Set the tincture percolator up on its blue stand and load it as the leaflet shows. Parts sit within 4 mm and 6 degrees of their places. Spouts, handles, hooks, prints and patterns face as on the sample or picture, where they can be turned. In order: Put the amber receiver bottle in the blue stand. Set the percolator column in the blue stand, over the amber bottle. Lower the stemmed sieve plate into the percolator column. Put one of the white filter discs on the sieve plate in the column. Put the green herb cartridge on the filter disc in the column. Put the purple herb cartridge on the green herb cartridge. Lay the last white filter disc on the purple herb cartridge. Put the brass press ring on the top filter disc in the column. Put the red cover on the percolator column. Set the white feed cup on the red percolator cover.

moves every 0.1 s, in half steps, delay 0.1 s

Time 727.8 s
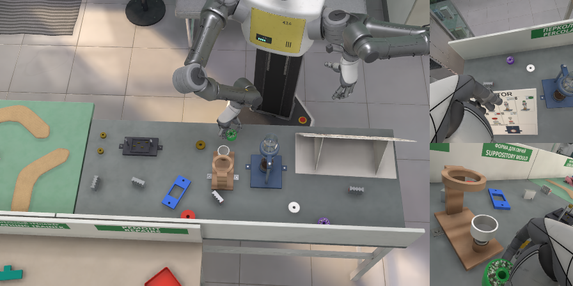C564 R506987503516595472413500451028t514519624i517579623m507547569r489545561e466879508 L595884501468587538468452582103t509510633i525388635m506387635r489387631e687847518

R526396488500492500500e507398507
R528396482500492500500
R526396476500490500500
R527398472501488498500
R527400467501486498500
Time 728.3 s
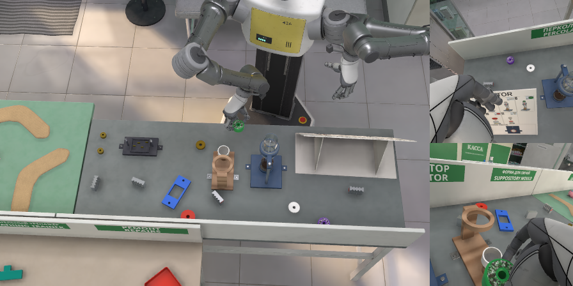C564 R513962499517595474416500445028t514519624i517579623m507548568r489546561e467858511 L596884501468587538468452582103t509510633i525388635m506387635r489387631e686847518

R530404462498484499500
R534408457498482499500e496422537
R539414452500482500500
R548422445500480500500
R558438440498478499500
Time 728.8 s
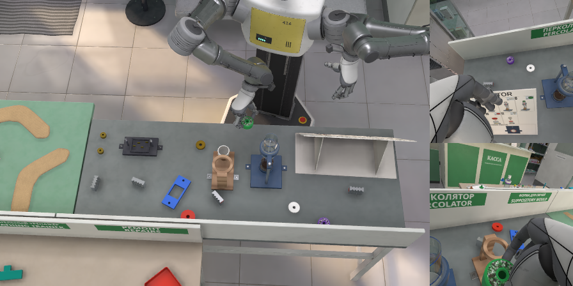C564 R521938489521595477425500434028t514519624i517579623m507548568r489546561e466836520 L595884501468587538468452582103t509510633i525388635m506387635r489387631e686847518

R565454437498476499500
R570476437499476497500
R565496444499478497500
R549514460498482499500
R529522476498486499500e520520482
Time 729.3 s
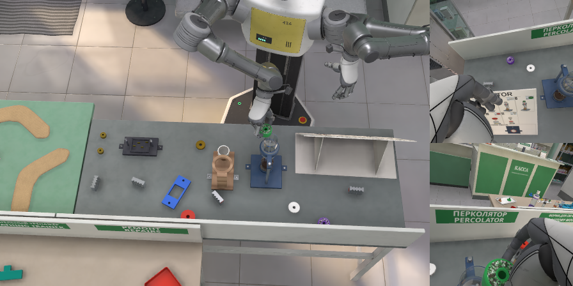C564 R539929473525595482439501420028t514519624i517579623m507548568r489546561e472834519 L596884501468587538467452582103t509510633i525388635m506387635r489387631e686847518

R511516493e511514490
R502506501
hold
hold
hold
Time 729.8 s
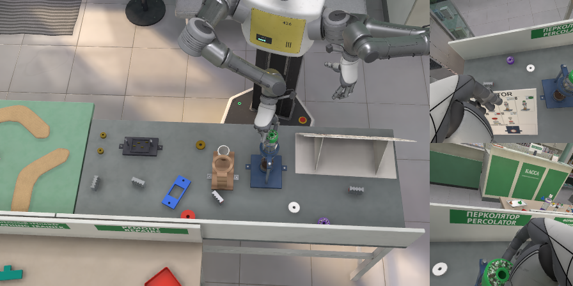C564 R543932469527595483445500417028t514519624i517579623m507548568r489546561e474836517 L595884501468587538468452582103t509510633i525388635m506387635r489387631e686847518

hold
hold
R496498502
hold
hold
hold
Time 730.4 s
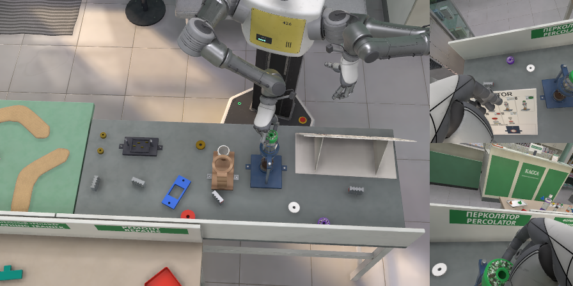C564 R543932469527595483444500417028t514519624i517579623m507548568r489546561e474836517 L595884501468587538467452582103t509510633i525388635m506387635r489387631e686847518

R500508504
R501518506
R502524504
R501520503t500506499i500495499r500501500
R498512503t500502500i500498500r500501500
Rt500500501i500501500r500499500
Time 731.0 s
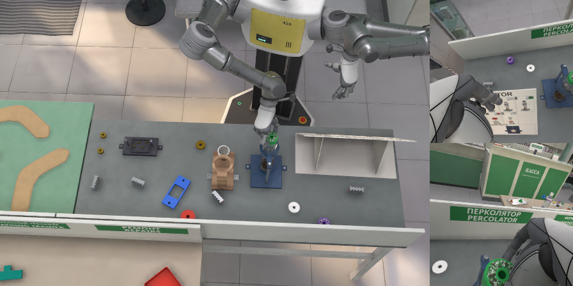C564 R543936469527595483444500417028t514519624i517579623m507548568r489546561e475839515 L596884501468587538467452582103t509510633i525388635m506387635r489387631e686847518

R498498503500498500500t500499501r500499500
Rt500499501
Rt500499502i500501500
Rt499497503i500503500
Rt499497503i500504501
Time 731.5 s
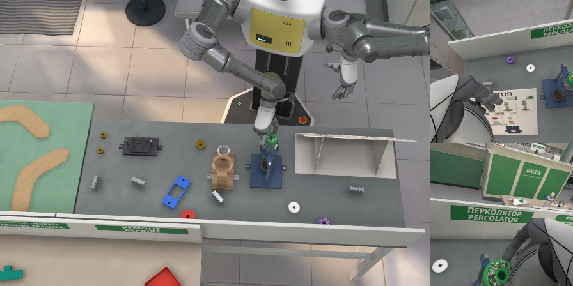C564 R543937469527595483445500416031t514517625i517581624m507548568r489546561e475840515 L595884501468587538468452582103t509510633i525388635m506387635r489387631e686847518

Rt499497502i499504503m500499504r500499503
Rt500500499i500503503m500499506r500499506
Rt500501498m500500507r500499506
Rm500500507r500499506
Rt500500499m500500506r500499505 Li499500500m500507500r500502500
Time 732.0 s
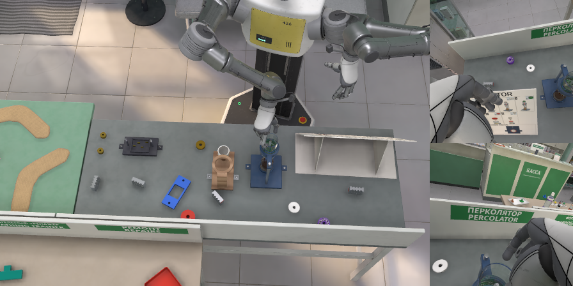C564 R543937469527595483445501416035t513515627i516586627m507547573r489544566e475840515 L595884501468587538468452582103t509510633i525388635m506387635r489387631e686847518

Li496500500m499528494r499521500
Rm500500502 Li493500500m499554474r499555485
Li493500500m500554451r500562458
Lr501543444
Lr502515458
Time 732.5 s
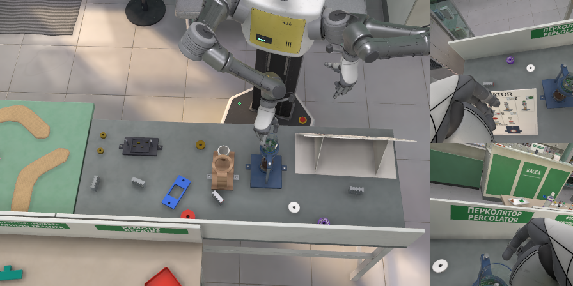C564 R543937469527595483445501416035t514515626i517586627m507547580r489543571e475840515 L595884501468587538467452582078t509510633i518388635m505443608r488442614e686847518

Lm501502492
Lm501501494r501500494
hold
hold
hold
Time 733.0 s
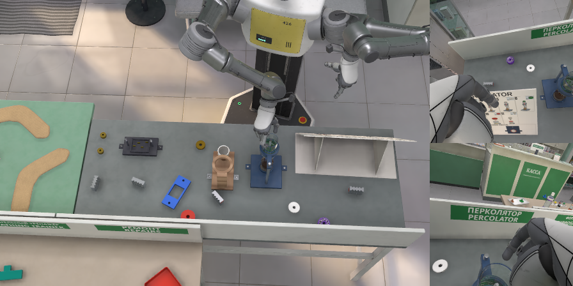C564 R543937469527595483445501416035t513515626i517586627m507547580r489543571e475840515 L595884501468587538468452582073t509510633i517388634m507453581r490457571e686847518

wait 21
R498496503 L499500502t501498501i500502501
R498484503 L498512492496496500500t501494501i500509502
R498470503t500501499 L498526477492490497500t502491500i500512501
R491466506i499499499 L496546457486484496500t502490500i500513500
R482474510 L496562441482480496500t501493500i500510498
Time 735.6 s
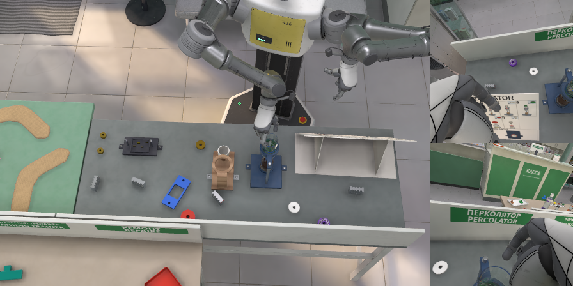C564 R543933470527595483445500416035t514516626i517586627m507547580r489543571e474838516 L595888497467588533463456582061t510504634i517399636m507453580r490457571e686848517

R466488517 L496570434480478495500i500509496
R449498525500502500500 L496574431478476494500t500498498
R429510531e449496522 L495576429477478495500t501495499i500504495
R415520539500502500500 L495576429480480495500t502492497
R409532540500504500500 L497576430482480496500
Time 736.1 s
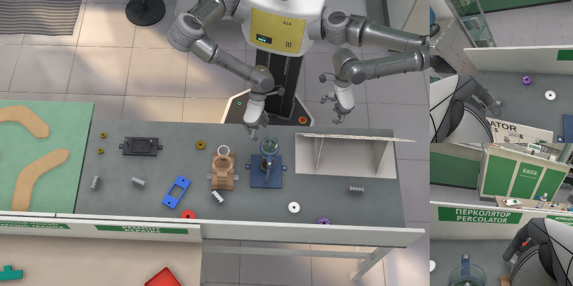C564 R530932474527595482444500417034t514516625i516585626m507547580r489543571e465835521 L595907478467594512446471579045t511494633i517411630m507453580r490457571e683851510

R409540540 L498578431482480496500t501494495
R413548538 L499578429482482496500t500497500i500503500e469528455
R415552534500502500500 L499578429482482496500t500494500i500507499m500500498r500499498
R416554533500504500500e441532527 L501576430483482497500t500499499i499500500m500499500r500499500
R416556533 L501578430485484498500t500500497
